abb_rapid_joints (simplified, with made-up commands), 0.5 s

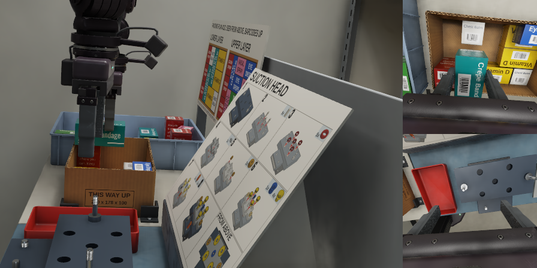R joints 109 73 -117 113 -80 2 129, 408 -349 220, 0 0 -100, 0 -100 0, 110. L joints 97 25 -116 110 -66 -2 -3, 400 80 154, 1 1 -100, 6 -100 -1, 52. Torso joints 829. Base. Camera 491 -1118 409, 10 97 -22, 99 -8 9
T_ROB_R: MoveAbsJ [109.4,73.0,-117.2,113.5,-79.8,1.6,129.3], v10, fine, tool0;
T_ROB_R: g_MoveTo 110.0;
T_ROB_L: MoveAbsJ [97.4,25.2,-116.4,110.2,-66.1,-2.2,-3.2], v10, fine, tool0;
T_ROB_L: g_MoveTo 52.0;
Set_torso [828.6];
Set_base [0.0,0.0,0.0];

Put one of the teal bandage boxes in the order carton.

T_ROB_L: MoveAbsJ [90.4,23.0,-120.0,104.2,-60.9,-7.4,-6.9], v150, fine, tool0;
T_ROB_L: g_MoveTo 46.3;
